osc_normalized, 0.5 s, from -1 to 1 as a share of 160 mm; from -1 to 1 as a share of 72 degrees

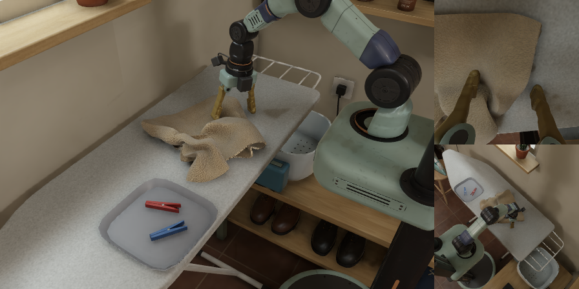R 418 -13 897, 5 7 -100, -52 -85 -9, 95. Camera -10 736 1492, 42 -65 -64, -84 -54 0

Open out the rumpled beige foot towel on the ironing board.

[0.030, 0.044, 0.004, -0.001, 0.001, -0.001, -0.12]
